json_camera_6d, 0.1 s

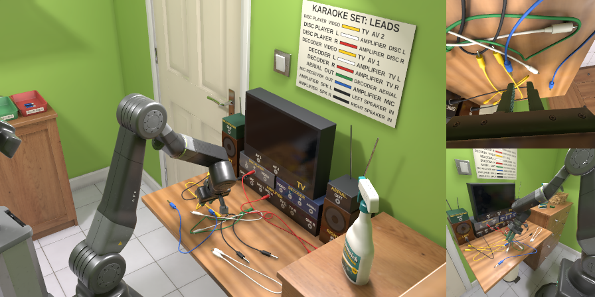R -60 192 1591, -26 46 85, -89 23 -40, 21. Base. Camera 1822, -1 -87 -49
{"arm": {"position": [-0.060, 0.192, 1.591], "rotation": [0.376, 0.858, -0.349, -0.889, 0.227, -0.399], "gripper": 0.021}, "base": [0.000, 0.000, 0.000]}

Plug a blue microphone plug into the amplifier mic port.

{"arm": {"position": [-0.034, 0.195, 1.589], "rotation": [0.350, 0.865, -0.360, -0.904, 0.211, -0.372], "gripper": 0.021}, "base": [0.000, 0.000, 0.000]}
